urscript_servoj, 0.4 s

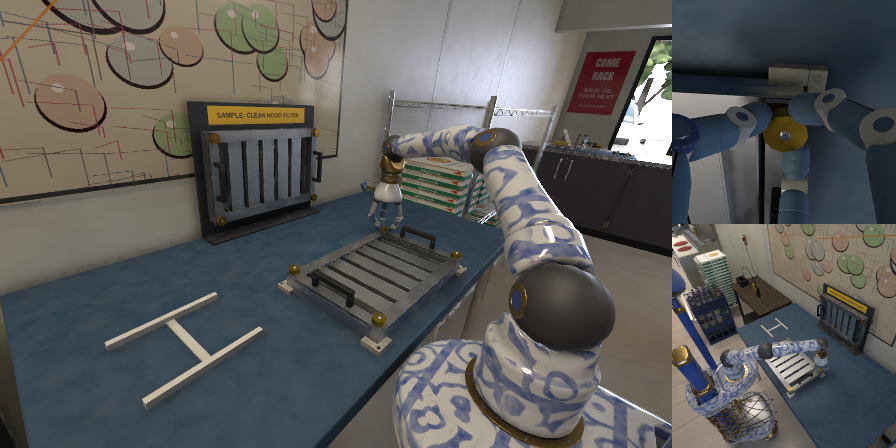R joints 57 59 48 59 -40 77 100, 546 -348 918, -1 1 -100, -45 -90 -1, 20, tips 0 -17 145, 18 2 145, -11 16 145. Torso joints 503. Base. Camera 73 455 1301, 59 -70 -39, -74 -66 7
servoj([0.9945, 1.0291, 0.8332, 1.0290, -0.6992, 1.3524, 1.7446])
rq_move(219)
set_thumb([0.000, -0.017, 0.145])
set_index([0.018, 0.002, 0.145])
set_middle([-0.011, 0.016, 0.145])
set_torso([0.503])
set_base([0.000, 0.000, 0.0000])

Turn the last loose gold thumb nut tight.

servoj([0.9927, 1.0303, 0.8309, 1.0267, -0.6985, 1.3527, 1.7087])
rq_move(246)
set_thumb([0.001, 0.000, 0.136])
set_index([-0.013, 0.008, 0.130])
set_middle([0.002, -0.015, 0.128])
set_base([0.000, 0.000, 0.0005])
